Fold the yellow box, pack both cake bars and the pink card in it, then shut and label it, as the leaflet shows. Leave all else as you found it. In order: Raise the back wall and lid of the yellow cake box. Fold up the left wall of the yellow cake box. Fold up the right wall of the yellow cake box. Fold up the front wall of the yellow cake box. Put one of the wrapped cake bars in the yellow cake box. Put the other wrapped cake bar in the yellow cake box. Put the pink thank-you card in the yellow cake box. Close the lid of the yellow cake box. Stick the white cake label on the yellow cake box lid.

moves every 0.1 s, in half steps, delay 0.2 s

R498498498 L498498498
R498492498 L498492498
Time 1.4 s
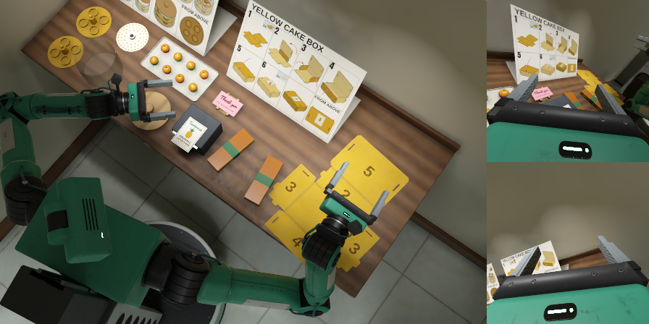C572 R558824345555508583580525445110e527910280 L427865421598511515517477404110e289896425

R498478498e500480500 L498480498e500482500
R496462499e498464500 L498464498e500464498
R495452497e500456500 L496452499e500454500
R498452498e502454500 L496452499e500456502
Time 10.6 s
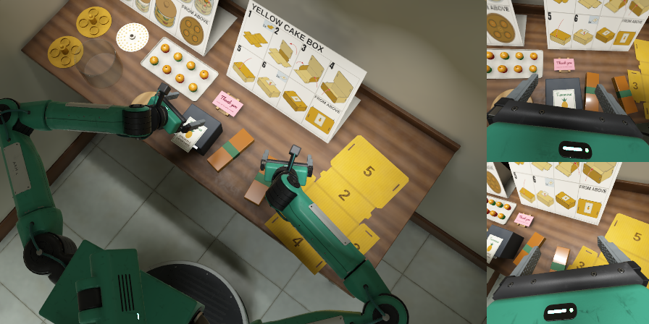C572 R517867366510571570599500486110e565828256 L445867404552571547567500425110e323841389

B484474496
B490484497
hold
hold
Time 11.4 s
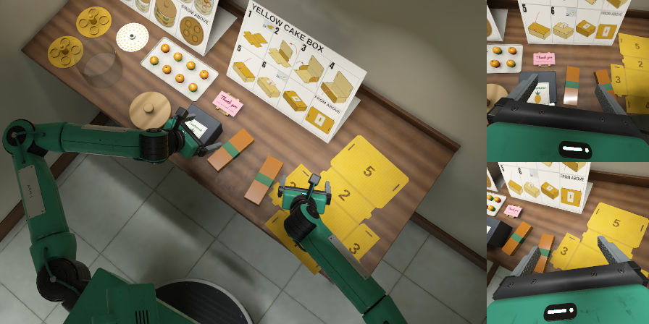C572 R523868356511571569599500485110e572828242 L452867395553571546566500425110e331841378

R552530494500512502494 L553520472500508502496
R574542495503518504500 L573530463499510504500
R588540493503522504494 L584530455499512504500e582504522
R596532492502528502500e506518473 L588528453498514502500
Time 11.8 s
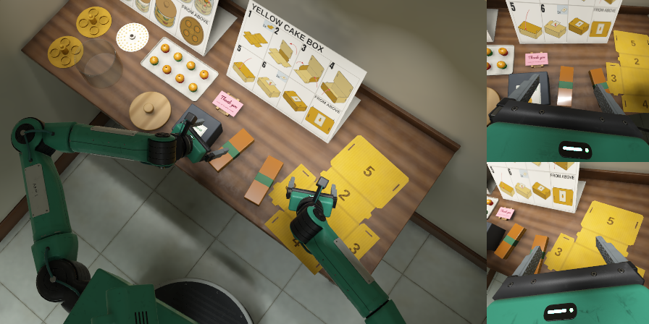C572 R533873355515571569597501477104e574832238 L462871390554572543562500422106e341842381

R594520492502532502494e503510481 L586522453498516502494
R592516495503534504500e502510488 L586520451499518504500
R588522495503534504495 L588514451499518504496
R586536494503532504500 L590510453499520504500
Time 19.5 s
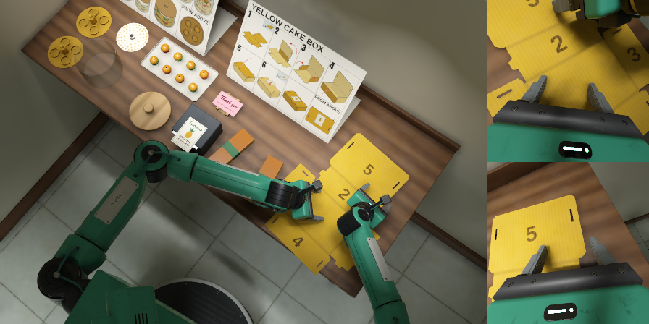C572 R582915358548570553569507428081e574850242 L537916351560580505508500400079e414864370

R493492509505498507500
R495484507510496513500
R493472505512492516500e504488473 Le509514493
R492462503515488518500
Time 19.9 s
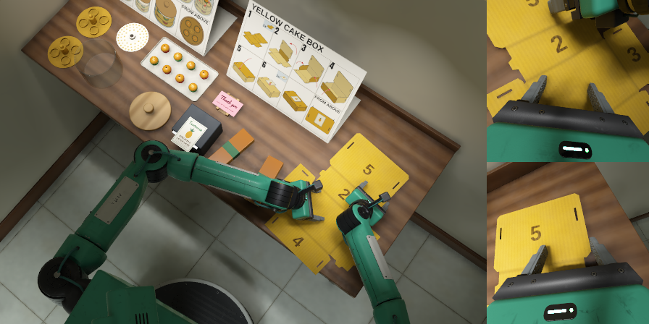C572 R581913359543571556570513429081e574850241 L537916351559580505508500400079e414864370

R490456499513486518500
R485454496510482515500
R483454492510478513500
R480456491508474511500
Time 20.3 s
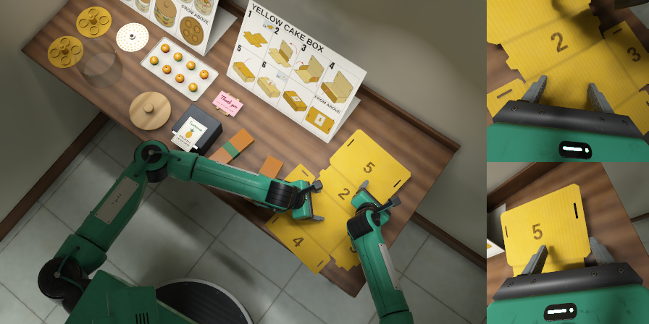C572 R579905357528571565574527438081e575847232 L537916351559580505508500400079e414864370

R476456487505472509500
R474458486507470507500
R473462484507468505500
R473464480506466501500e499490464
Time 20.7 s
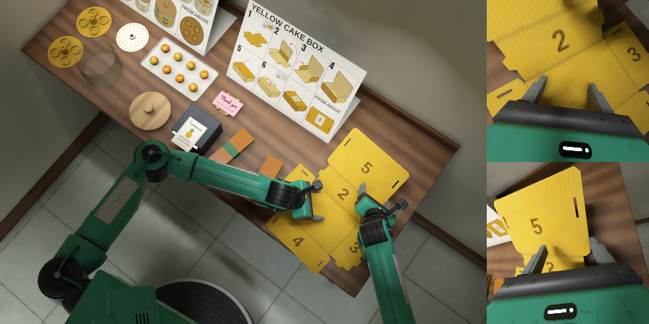C572 R575898353510570571583533455081e576845223 L537916351559580505508500400079e414864370

R471468478508464497500e499494464
R470472476509462495500e497500466
R470476476511462492500
R472480476511462490500
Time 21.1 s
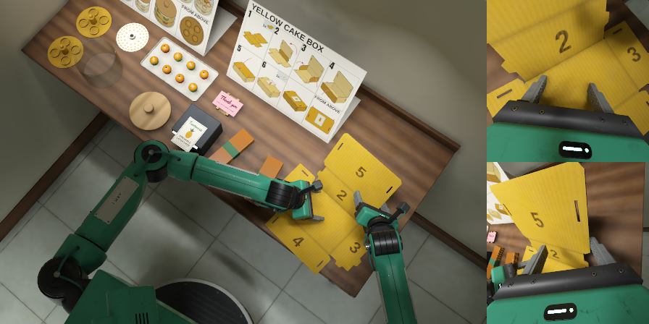C572 R570893347493567574592533479081e575843215 L537916351559580505508500400079e414864370

R472484476511462490500
R474488475513464490500
R476492475512464488500
R478496477512464488500
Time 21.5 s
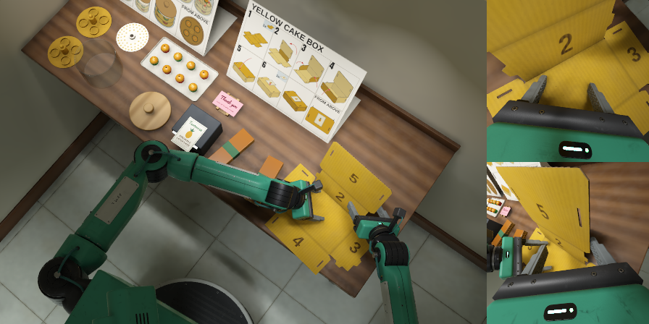C572 R565890341478562575596526507080e574846208 L537916351559580505508500400079e414864370

R481502479513464490500
R483508478513464490500
R483514482513464490500
R482518486511464492500
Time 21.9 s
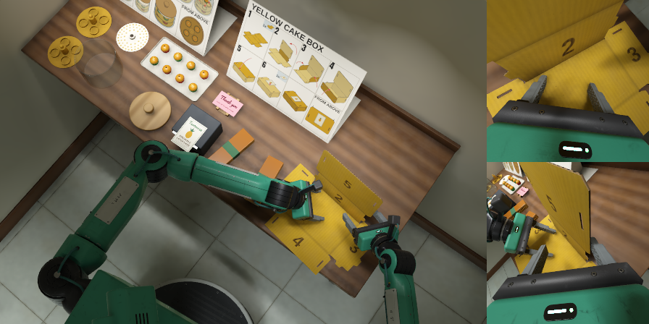C572 R561891337465558573593517532080e574849204 L537916351559580505508500400079e414864370

R480524491509462495500
R485530492509462495500
R489532494508464497500
R493532497506466499500e503516536
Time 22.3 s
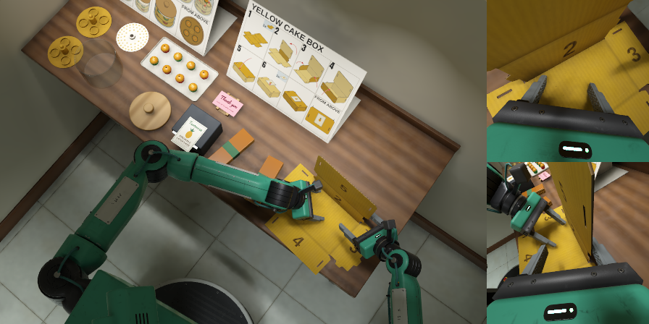C572 R557897334446554564580508560080e574853207 L537916351560580505508500400079e414864370

R501534506506478499500e503514534
R509532517505492495476e502512528
R513526520503500495500
R517520520503500495464
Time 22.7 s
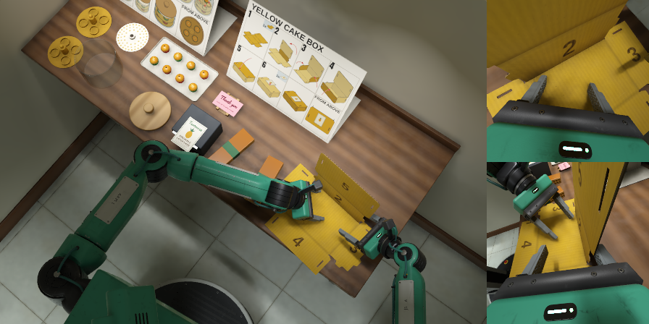C572 R558904336439553559571503570057e575856213 L537916351559580505508500400079e414864370

R519514519503500495500
R519506519503502495500
R512502512
hold
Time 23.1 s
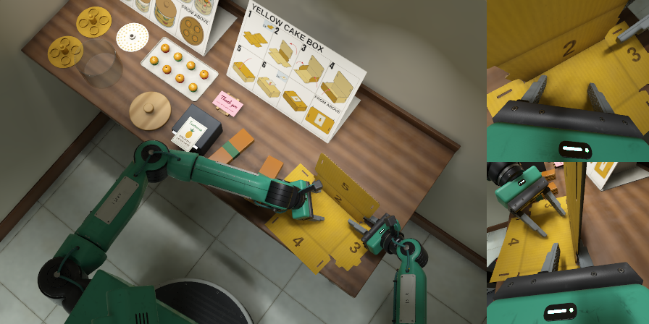C572 R562906340440553560571500570032e575858217 L537916351559580505508500400079e414864370

R500500502500500500500
R500500500500500500468
hold
hold
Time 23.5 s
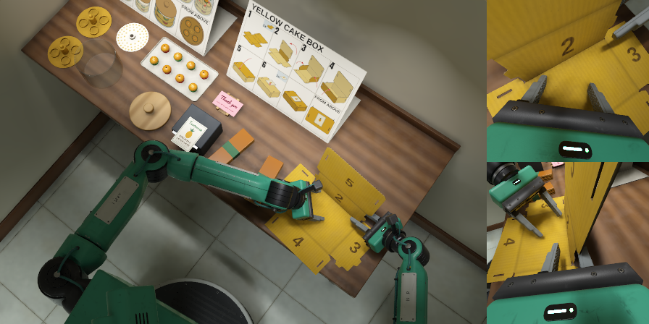C572 R563906340441553561571500570015e575858218 L537916351559580505508500400079e414864370

R498500500
L495528497499502506500
L490516501501494504500
L483502507500482500500
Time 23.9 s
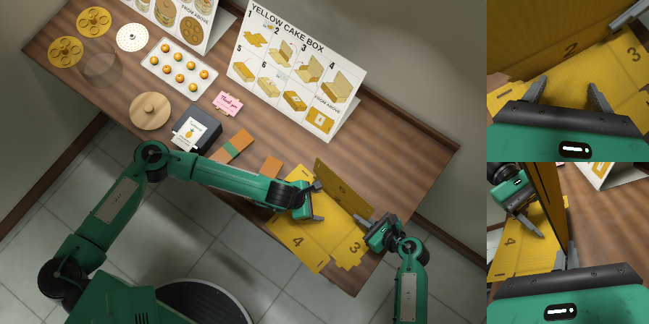C572 R563906340440553560571500570001e575858218 L537916351559580505509500400079e414864370

L476482514499472496500
L471464520501466494500
L473460524501466492500
L473474534501466492500e487492508
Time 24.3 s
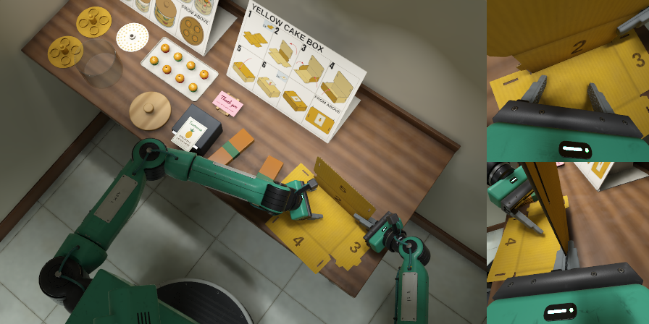C572 R563906340440553560571500570001e575858218 L533912353560578516526500404079e411863372

L472488544501466492500e483498509
L471498549501466492500
L469504553501466492500
L471502553503466492500
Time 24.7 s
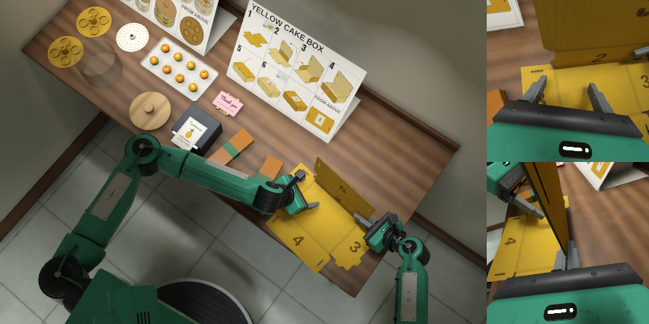C572 R563906340441553560571500570001e575858218 L527909363559574532550498414079e406863374

L474502546503470492500
L477502538501476494500
L485502520499486496500
hold
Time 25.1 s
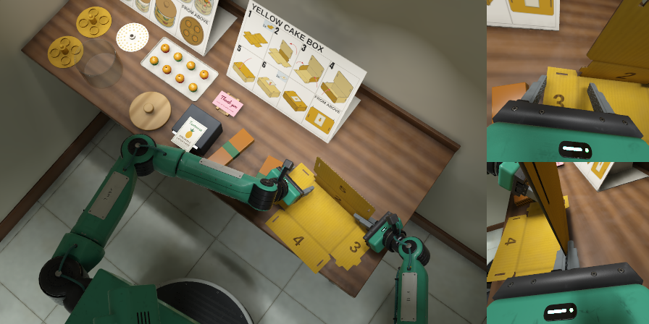C572 R563906340441553560571500570001e575858218 L522910373554571545568495427079e403866375

L498498500
hold
L498500498
L500510500
L502522500
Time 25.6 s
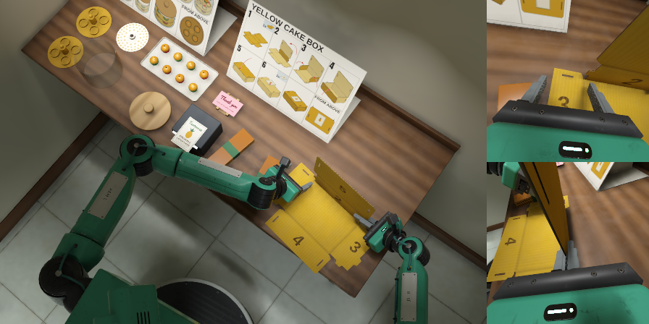C572 R563906340441553560571500570001e575858218 L521910374554571546569494428079e403866375

L504528499502500500500
L504526499
L507514495
L508506489
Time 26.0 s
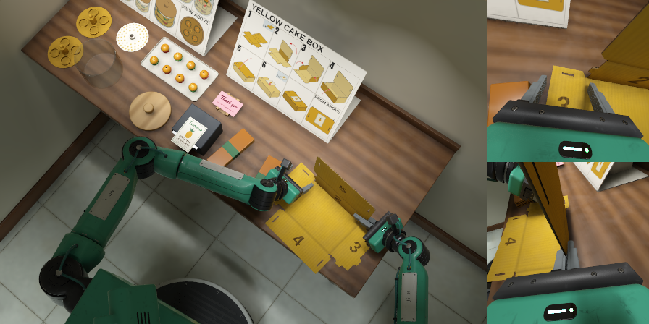C572 R563906340441553560571500570001e575858218 L522915374554570547569495428079e404869374

L512506486
L512504484e515498494
hold
hold
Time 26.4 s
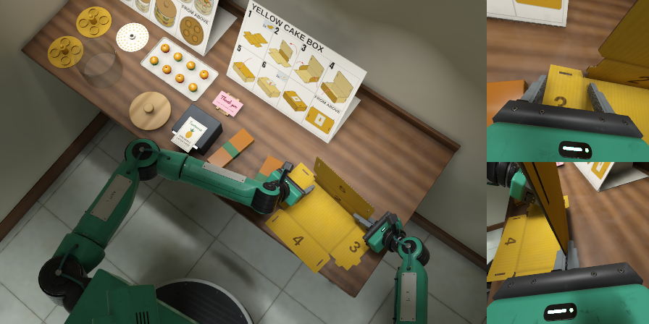C572 R563906340441553560571500570001e575858218 L524915373553570549570497429081e406869373

L503498493
L503494493
L501486494
L501480494
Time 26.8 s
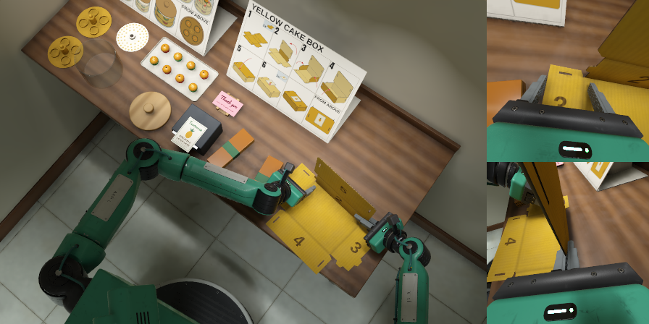C572 R563906340441553560571500570001e575858217 L524915373553570548570496429080e407868373

L503476492
L505472491
L508468487
L512464484
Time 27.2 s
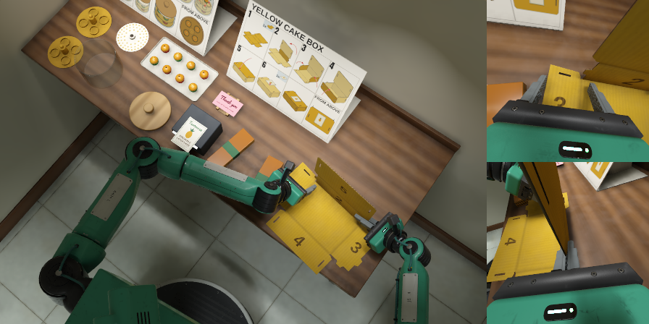C572 R563906340441553561571500570001e575858217 L525910372553570548570496429080e407866373

L515464480
L519468477
L520472473
L522478473
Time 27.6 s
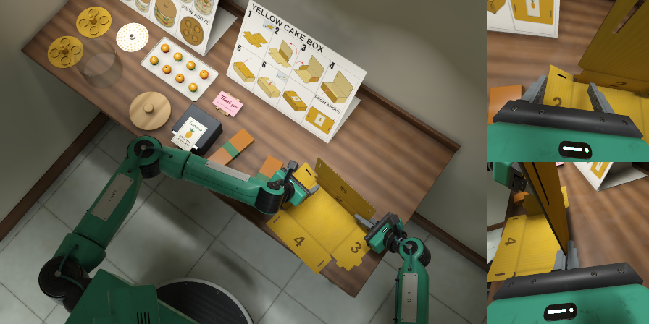C572 R563906340441553561571500570001e575858217 L527903369553570548570496429080e410863372

L516486482500500502500
L508496489503500504486
L505504491505500503500
L505508491505500503481
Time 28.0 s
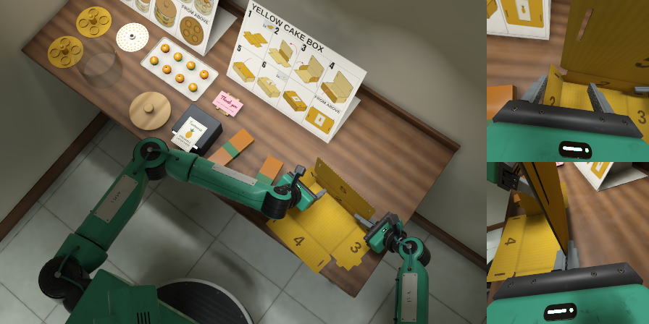C572 R563906340441553560571500570001e575858217 L531901365552571548570498429069e415861370

L506508489
L508506489
L510506486
L510500486
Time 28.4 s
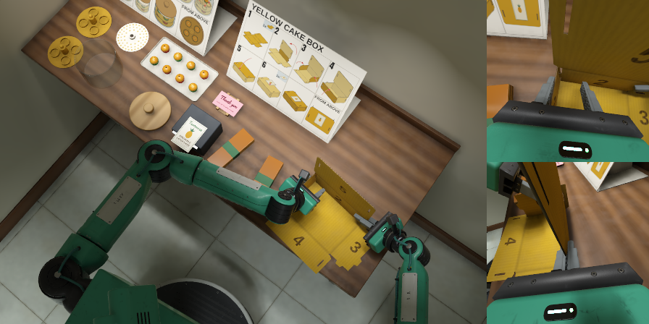C572 R563906340441553560571500570001e575858218 L533903363551570550570500429050e418861368

L506500489
L501500494500502500500
L492500503
L482500515
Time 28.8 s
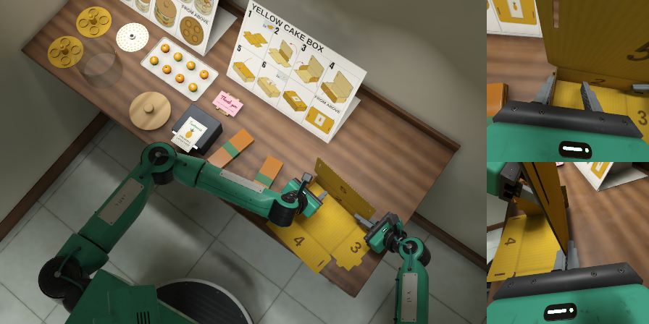C572 R563906340441553560571500570001e575858217 L534903362550570550570501429051e419861367

L473500524e474498516
L472500526e474496516
L480500517
hold
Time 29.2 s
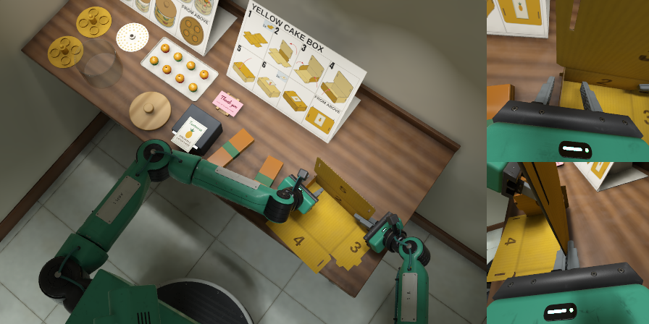C572 R563906340441553560571500570001e575858217 L530903366551570550570501428050e415861370

hold
hold
R498500500500500500524
R501498496500500500527 L498496498500498500460
R519486479500506500500 L500496498500498500460
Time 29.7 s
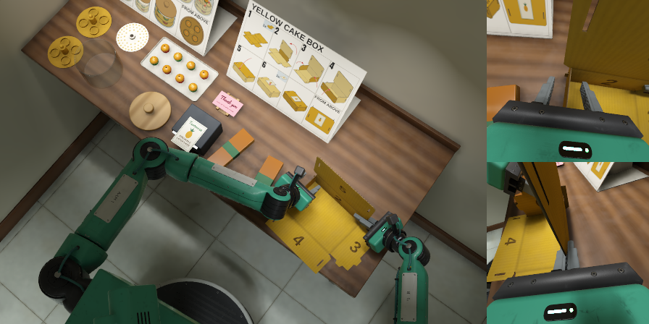C572 R563906340441553560571500570001e575858218 L529904367551570550570501428050e414861371

R536474458498514500506 L498496498500500500460
R539472452496524501500 L496496499500500500473
R530476459496532501505
R516486471496536501500
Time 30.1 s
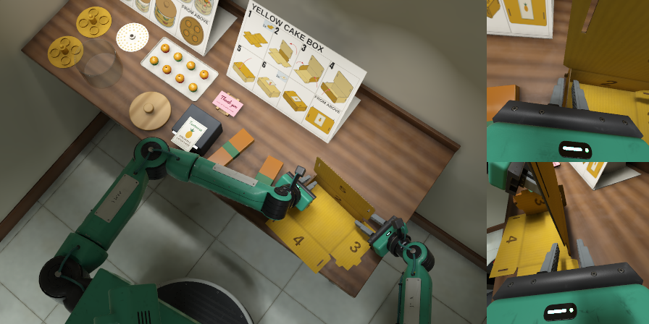C572 R570903333447554565578501562034e574855208 L529903367550571550570501429001e414861371

R507494481494536501505
R502496486494536501500
R500496486494536503505
R500498484494536503500 L498498498
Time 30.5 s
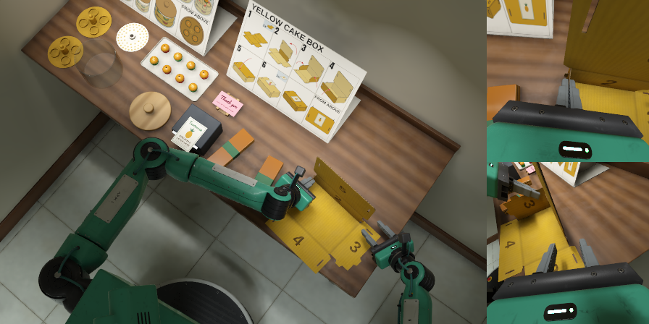C572 R572901329463556574591504542044e572852197 L529903367550571550570501429001e414861371

R501498482492538501505
R499496482492536501500
R499496482494536501505
R500500484494536503500
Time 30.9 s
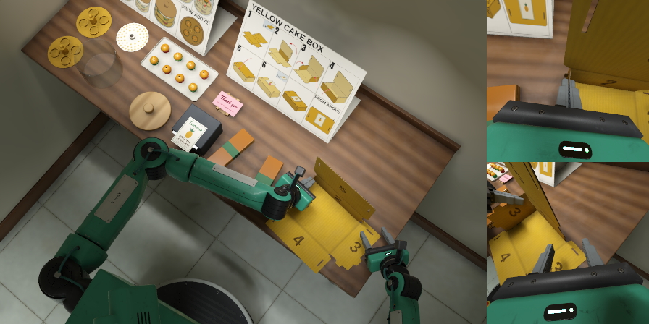C572 R573901325484560579599506515054e570849190 L529903367550571550570501429001e414861370

R500502484494538503504
R497504490494538501500
R495508497494538501505
R494512501492536501500
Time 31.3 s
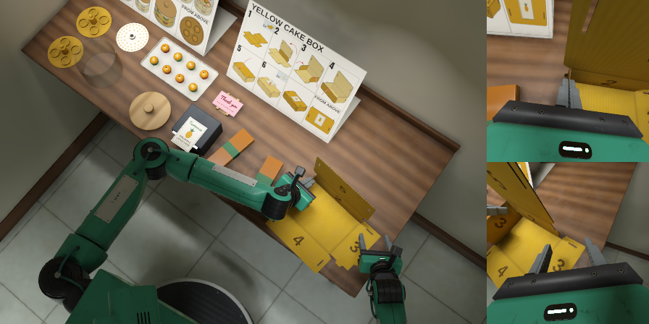C572 R573902322508563577598507483063e569849188 L529903367550571550570501429001e414861370

R493516505492536501504e515500536
R493516505494538501500
R491514505496538501505
R490518503494538503500
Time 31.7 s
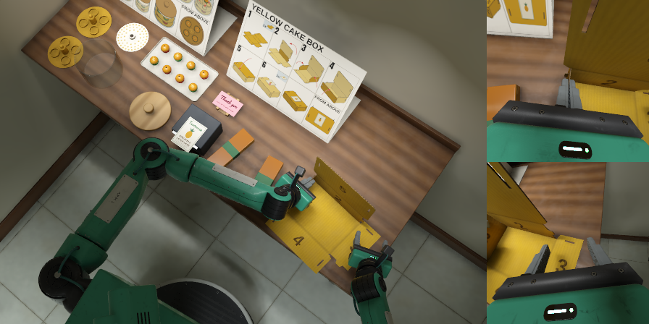C572 R573905323528567569590507457072e571849194 L529903367550571550570501429001e414861370

R490518503494536503503
R490514503494532501500
R492510503494528501500
R494506501496516501500
